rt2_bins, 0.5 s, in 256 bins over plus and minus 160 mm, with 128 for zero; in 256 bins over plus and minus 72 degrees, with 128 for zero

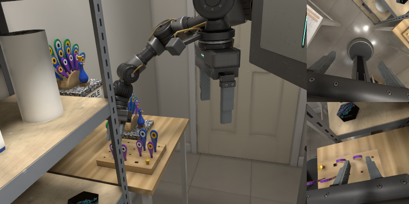R 609 -358 118, 27 50 -82, 88 -47 0, 40. L 361 139 440, 0 0 -100, 0 -100 0, 110. Base. Camera 540 624 663, -10 -92 -38, -99 14 -8

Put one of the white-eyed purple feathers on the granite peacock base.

0 134 141 107 129 129 128 161 128 128 128 128 128 128 0 128 128 128
